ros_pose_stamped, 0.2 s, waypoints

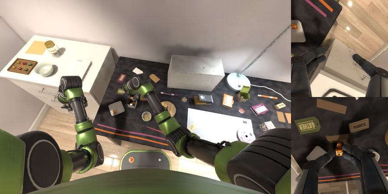R 508 92 93, 0 0 -100, -28 -96 0, 16, tips 0 -17 145, 12 15 146, -12 16 146. L 427 420 130, 1 0 -100, -31 95 -1, 65, tips 0 42 142, 12 -41 142, -12 -41 143. Base. Head 0 62. Camera 98 2 874, 47 0 -88, 0 -100 0
right_pose: {position: {x: 0.5081, y: 0.0918, z: 0.0931}, orientation: {x: -0.990, y: 0.141, z: 0.001, w: 0.001}}
right_gripper: {position: 0.0156}
right_thumb: {thumb_x: 0.0000, thumb_y: -0.0172, thumb_z: 0.1449}
right_index: {index_x: 0.0115, index_y: 0.0154, index_z: 0.1460}
right_middle: {middle_x: -0.0115, middle_y: 0.0155, middle_z: 0.1463}
left_pose: {position: {x: 0.4265, y: 0.4199, z: 0.1298}, orientation: {x: -0.158, y: 0.988, z: -0.002, w: 0.002}}
left_gripper: {position: 0.0653}
left_thumb: {thumb_x: 0.0000, thumb_y: 0.0416, thumb_z: 0.1415}
left_index: {index_x: 0.0115, index_y: -0.0406, index_z: 0.1423}
left_middle: {middle_x: -0.0115, middle_y: -0.0412, middle_z: 0.1429}
base: {forward: 0.0000, left: 0.0000, turn_left: 0.000}
head: {pan: -0.001, tilt: 1.081}

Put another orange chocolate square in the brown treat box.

right_pose: {position: {x: 0.5065, y: 0.0926, z: 0.0778}, orientation: {x: -0.991, y: 0.134, z: 0.002, w: 0.000}}
right_gripper: {position: 0.0006}
right_thumb: {thumb_x: 0.0000, thumb_y: -0.0133, thumb_z: 0.1437}
right_index: {index_x: 0.0115, index_y: 0.0115, index_z: 0.1449}
right_middle: {middle_x: -0.0115, middle_y: 0.0116, middle_z: 0.1450}
left_pose: {position: {x: 0.4266, y: 0.4195, z: 0.1299}, orientation: {x: -0.158, y: 0.988, z: -0.002, w: 0.002}}
left_gripper: {position: 0.0654}
left_thumb: {thumb_x: 0.0000, thumb_y: 0.0410, thumb_z: 0.1419}
left_index: {index_x: 0.0115, index_y: -0.0399, index_z: 0.1431}
left_middle: {middle_x: -0.0115, middle_y: -0.0405, middle_z: 0.1429}
base: {forward: -0.0001, left: 0.0001, turn_left: 0.000}
